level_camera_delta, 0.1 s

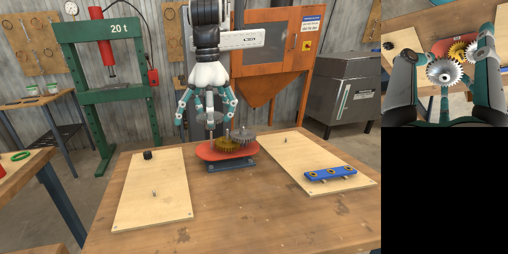R 40 194 470, 0 100 0, 53 0 -85, 73, tips 0 -44 146, 98 -31 141, 26 36 147, -26 36 147, -89 -29 145. Base. Camera 350, -4 43 90, 100 8 0

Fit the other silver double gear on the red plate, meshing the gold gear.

R500500500500500500485t500511497i502499499m494491498r506492498l500500500 B500500500
